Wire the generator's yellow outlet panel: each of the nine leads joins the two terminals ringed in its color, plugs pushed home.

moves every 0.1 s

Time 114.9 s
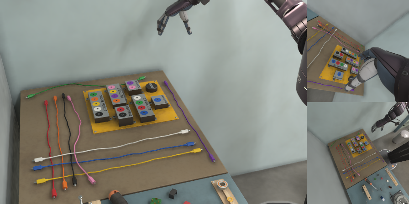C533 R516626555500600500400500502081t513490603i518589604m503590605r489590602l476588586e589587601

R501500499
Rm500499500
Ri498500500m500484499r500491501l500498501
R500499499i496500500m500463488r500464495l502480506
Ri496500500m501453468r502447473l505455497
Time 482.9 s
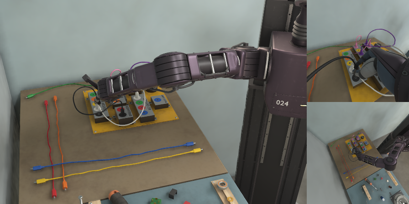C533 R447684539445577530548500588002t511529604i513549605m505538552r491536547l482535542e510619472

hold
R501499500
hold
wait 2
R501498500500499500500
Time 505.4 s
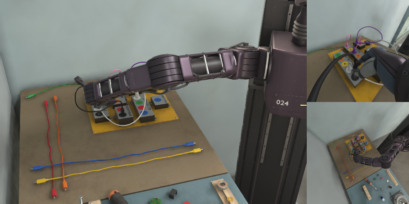C533 R447686539456579544570499572002t514529605i513548606m506538552r492536547l482535542e505622477

R501499500
hold
hold
hold
hold
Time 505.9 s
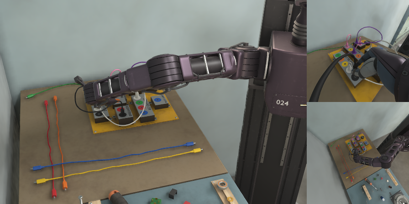C533 R447686539456579544570499572002t514529605i513548606m506538552r492536547l482535542e505622477

hold
R501503500501500501500t501514495i502485494
R502508500t501516494i503483493
R502513500501501501500t501517494
R502515500501501501500
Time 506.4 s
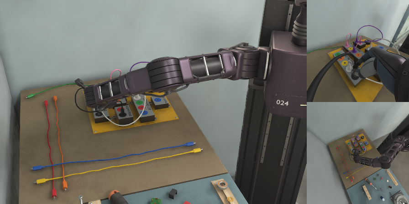C533 R448688539456578545570499571001t514529605i513548606m506538552r492536547l482535542e505625476

R501513500i503483493
R501510500
R501507500
R501505500
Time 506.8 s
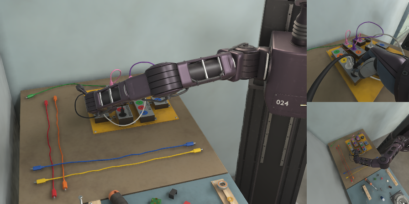C533 R448693539456577546570499571001t514529605i513548606m506538552r492536547l482535542e504628476

R501504500
R501504500t500519493i503481492
Rt500522491i504478490
Rt500525489i504474487
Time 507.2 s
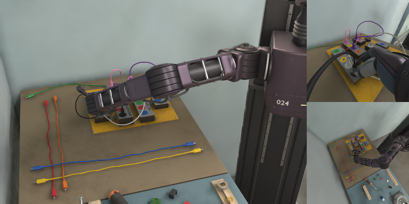C533 R448694539455577546570499571001t515529604i515548606m506538552r492536547l482535542e504629477

Rt501528486i504472484
Rt502531484i506469481
Rt502533482i507467479
hold
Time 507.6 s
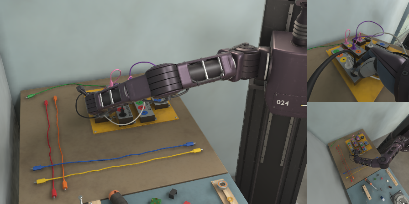C533 R448694539455577546570499571000t516530604i513548606m506538552r492536547l482535542e504629477

hold
Ri508466479
hold
R500503500500493500500
R501503500500485500500
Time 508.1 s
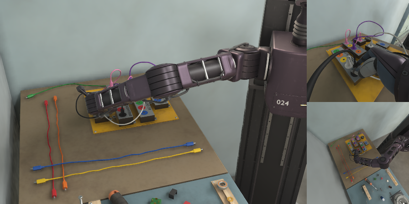C533 R448694540454577545569498573000t516531604i513548606m506538552r492536547l482535542e504629476

R501504500500479499500
R500504500500479499500
R499504499499491500500
R498504497499506500500
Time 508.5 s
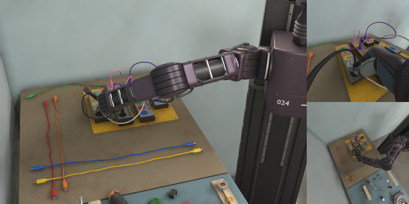C533 R448694540446577534551498586000t517531604i513548606m506538552r492536547l482535542e507626473

R497504496499517500500
R497504496500521500500
R497504497500522500500
R497503497499523500500
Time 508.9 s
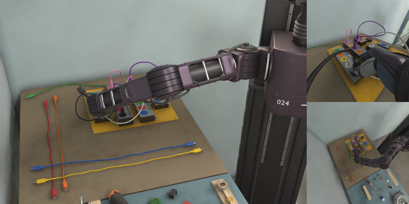C533 R448694539456577547571498571000t517531604i513548606m506538552r492536547l482535542e504631477

R497503497499523500500
R497503497499521501500
R498503498499509501500
R500504499499493500500
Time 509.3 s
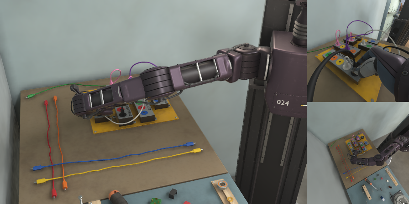C533 R448694539468577556586498551000t517531604i513548606m506538552r492536547l482535542e499635484

R501503499499482500500e510486483
R501503499499478500500
R500503499499484500500
R500503499500491500500
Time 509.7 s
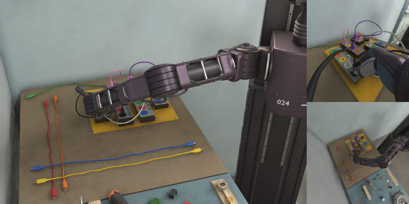C533 R448695539457577547572498569000t517531604i513548606m506538552r492536547l482535542e503630478

hold
hold
hold
R498502499
R498501499t500527486i507470483
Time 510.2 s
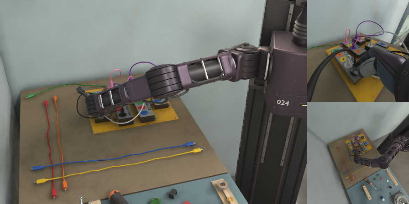C533 R448695539456577546570498571000t517531604i513548606m506538552r492536547l482535542e504630477

R498499498t499524489i505473486
R498498498t499521491i505476489
Rt498519492i504478490
Rt499518493i504479491
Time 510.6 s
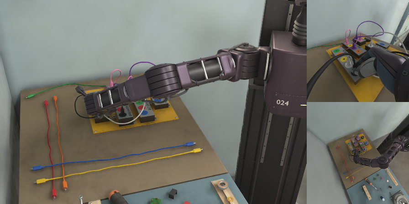C533 R447694539456577546570498571000t515530604i513548606m506538552r492536547l482535542e504629477

Rt500517494i504480492
Rt500517494i503481493
Rt500516494i503482493
hold
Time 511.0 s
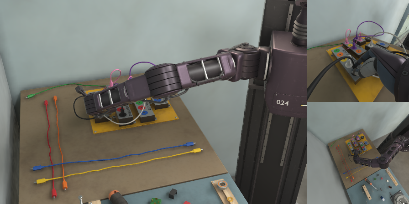C533 R447694539456577546570498571001t514529605i515548606m506538552r492536547l482535542e504629477

R501500500500497500500t501522491i499478489
R502501502500490500500t503528487i497474486
R503503503500482500500t504532484i498470482
R504505503500478500500t507535481i504466478
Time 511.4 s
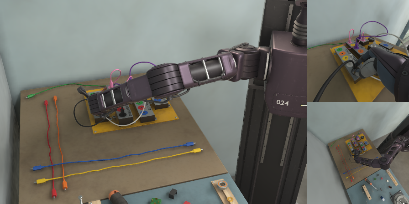C533 R447694539451577540561498579000t511529605i515547606m506538552r492536547l482535542e506628475

R503506501500484500500t507535481
R501506500500499500500
R499506499499513499500t506536480
R498506499499521499500
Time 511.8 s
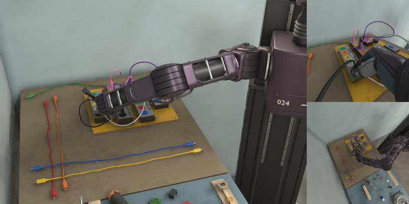C533 R448694539447577536554498584000t511529605i514546606m506538552r492536547l482535542e506628473

R498506499499523499500
R498506499499523500500
R499506499499523500500
R499506500499523500500
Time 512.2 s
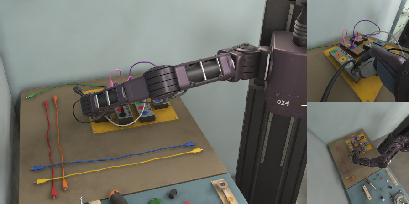C533 R447694539461577551578499562000t510529605i514546606m506538552r492536547l482535542e502632480

R499506500499516499500
R500506501499501499500
R502506501499487500500
R503506501499480500500
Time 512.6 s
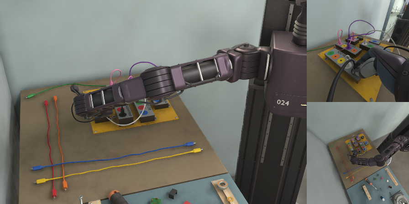C533 R447695539464577553582499558000t511529605i514546606m506538552r492536547l482535542e501634482

R503506501500481500500
R501506501500488499500
R500505500
hold
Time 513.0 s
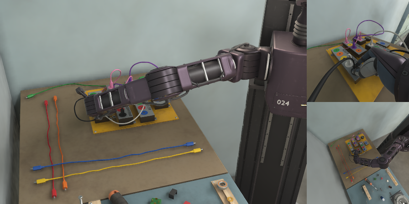C533 R447695539456577546570498571000t512529605i514546606m506538552r492536547l482535542e504631477

hold
R501504500499492500500
R502504501499484500500
R502504501500478500500
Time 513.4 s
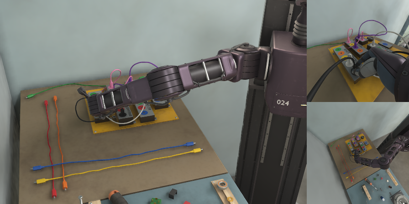C533 R447695539453577543566498575000t512529605i514546606m506538552r492536547l482535542e505630475

R501504501500480499500
R500504500500493499500
R500504499499509500500
R499505498499519500500e489508514
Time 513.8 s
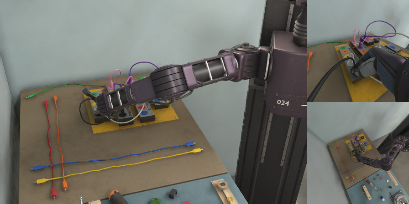C533 R448695539447577536555498584000t512529605i514546606m506538552r492536547l482535542e507628473

R498505498500522500500
R498504498500523500500
R498504498500523500500
R498505499499523500500
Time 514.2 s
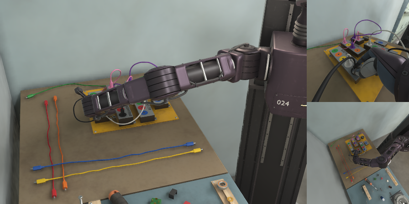C533 R447695539460577550577498564000t511530604i514547606m506538552r492536547l482535542e502632479

R498505499499520499500
R500505500499506499500
R501505501499491499500
R503505501499481500500
